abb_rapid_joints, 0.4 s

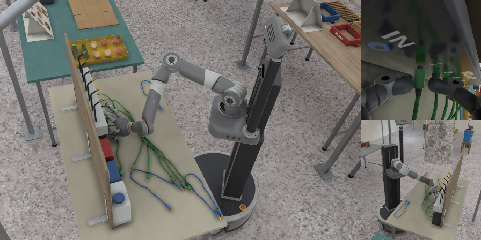R joints 19 77 58 108 60 -99 -2, 747 169 858, 88 -22 -43, 29 -48 83, 19, tips 0 -22 158, 30 122 160, 0 20 161, -30 122 159. Torso joints 741. Base. Camera 231 1498 2454, 5 -68 -73, -98 -17 9
MoveAbsJ [18.9,76.6,58.0,108.1,59.9,-98.5,-2.3], vmax, fine, tool0;
g_MoveTo 18.7;
Set_thumb [0.0,-22.2,157.6];
Set_index [30.3,121.7,159.7];
Set_middle [0.0,19.8,160.6];
Set_ring [-30.3,122.5,158.9];
Set_torso [741.1];
Set_base [0.0,0.0,0.0];

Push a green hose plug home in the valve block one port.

g_MoveTo 12.6;
Set_thumb [0.0,-22.4,158.2];
Set_index [30.3,125.1,156.4];
Set_middle [0.0,12.6,159.8];
Set_ring [-30.3,123.7,157.8];
Set_base [0.1,0.0,0.0];
